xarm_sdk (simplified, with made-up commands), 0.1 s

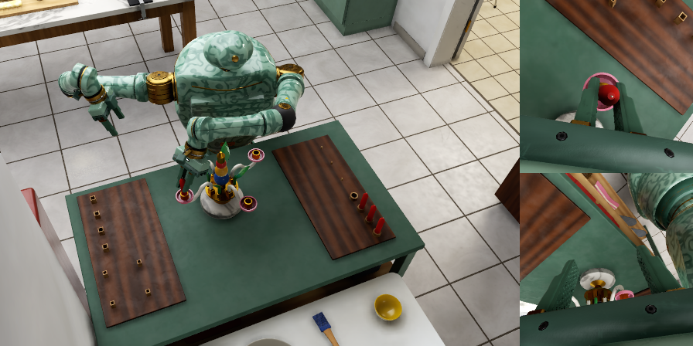R 299 -392 241, 8 33 -94, -97 25 0, 70. L 568 -184 211, 32 -36 -88, -75 -66 0, 18. Base. Camera 1566 -136 1509, -61 12 -78, 14 99 4
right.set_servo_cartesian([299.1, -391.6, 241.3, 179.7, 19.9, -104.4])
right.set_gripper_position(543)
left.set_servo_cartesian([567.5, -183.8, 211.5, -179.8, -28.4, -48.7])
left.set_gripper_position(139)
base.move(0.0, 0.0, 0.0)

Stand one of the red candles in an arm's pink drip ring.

right.set_servo_cartesian([299.0, -391.6, 241.3, 179.7, 19.9, -104.4])
left.set_servo_cartesian([566.9, -184.2, 208.2, -179.7, -28.4, -48.8])
left.set_gripper_position(67)
